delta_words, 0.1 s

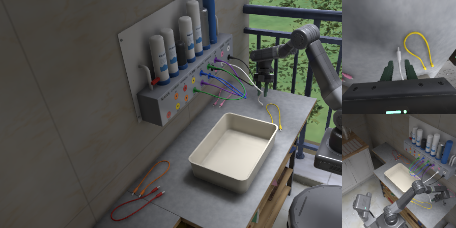R 403 1111 1660, -16 89 -44, 80 -15 -59, 28. Base. Camera 1992, -8 58 81, 99 13 0

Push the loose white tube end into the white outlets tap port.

R left 2 down 11 near 6 tipaway 1 tipright 1 B500500500
